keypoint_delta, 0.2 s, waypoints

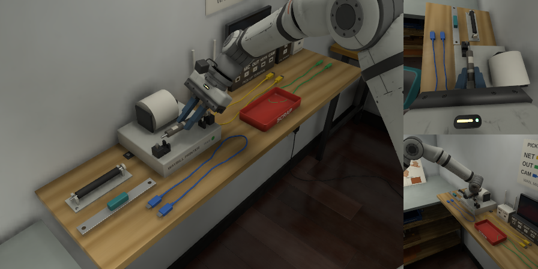R -50 547 712, -61 74 -28, -66 -27 70, 17. Camera 1529, -1 64 77, 100 1 0

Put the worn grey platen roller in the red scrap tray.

R514475490469491543498499525
